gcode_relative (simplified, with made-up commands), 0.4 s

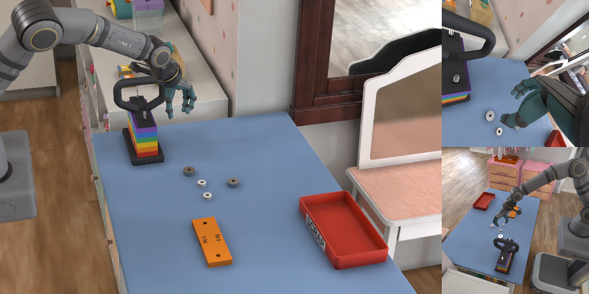R 554 131 182, -8 -6 -100, 84 53 -10, 42, tips 12 12 104, 20 66 105, 6 67 105. Base. Camera 202 -1485 1081, 24 82 -52, 96 -27 2

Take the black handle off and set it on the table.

G91 G1 X-20.7 Y38.5 Z27.2 A-1.5 B2.1 C15.6 S42.0
